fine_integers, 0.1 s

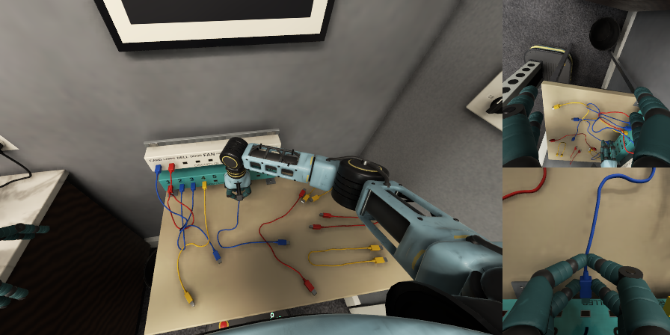R 498 -28 854, 4 0 -100, 2 100 0, 0, tips 19 -5 130, 19 5 131, -19 12 131, -19 -13 131. L 303 440 1021, 5 -26 -96, 99 16 1, 112, tips 18 66 131, 19 -66 131, -19 -66 131, -19 66 131. Base. Camera 128 -11 1449, 62 -11 -77, -17 -99 0
49784,-2845,85377,287,30999,-44,0,1873,-454,13050,1857,535,13110,-1857,1175,13142,-1857,-1340,13132,30309,43974,102079,18940,22261,-2484,11170,1837,6596,13103,1857,-6635,13087,-1857,-6557,13101,-1857,6591,13113,0,0,0

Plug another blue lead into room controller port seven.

50019,-2835,85485,241,31034,-28,0,1875,2159,11311,1857,-3260,10051,-1857,-2887,10160,-1857,2751,10252,30326,43998,102059,18939,22262,-2485,11170,1843,6575,13087,1857,-6608,13070,-1857,-6595,13086,-1857,6600,13054,0,1,3
